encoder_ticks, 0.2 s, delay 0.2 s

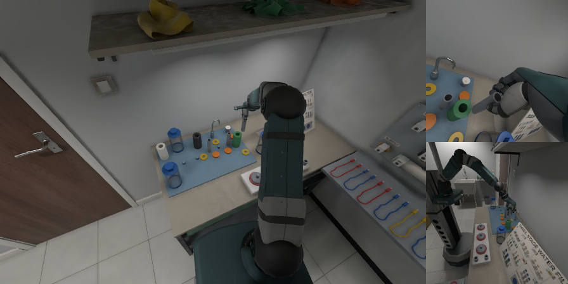R joints 15 44 83 16 0, 722 -156 250, 0 0 -100, 97 -26 0, 16, tips 15 29 124, 25 60 126, 6 61 125. Torso joints 704. Base. Head -10 49. Camera 17 159 893, 65 -11 -75, -17 -98 0
2214,2550,2997,2225,2052,16,15,29,124,25,60,126,6,61,125,704,0,0,2048,1934,2605

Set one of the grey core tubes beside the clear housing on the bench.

2267,2662,2937,2169,2046,1,17,45,119,23,51,123,5,54,122,704,0,0,2048,1935,2605
